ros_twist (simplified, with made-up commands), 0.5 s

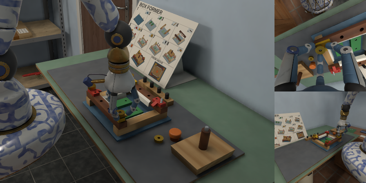R 365 -109 100, 2 1 -100, 79 61 2, 34, tips 0 -25 146, 22 12 146, -22 12 147. Base. Camera 1 -744 609, 48 71 -51, 84 -54 3

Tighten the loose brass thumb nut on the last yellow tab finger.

twist: {linear: {x: 0.000, y: 0.000, z: -0.001}, angular: {x: -0.05, y: -0.02, z: 2.08}}
gripper: {position: 0.035}
thumb: {thumb_x: 0.000, thumb_y: 0.000, thumb_z: 0.000}
index: {index_x: 0.000, index_y: 0.000, index_z: 0.000}
middle: {middle_x: 0.000, middle_y: 0.000, middle_z: 0.000}
cmd_vel: {linear: {x: 0.000, y: 0.000}, angular: {z: 0.000}}
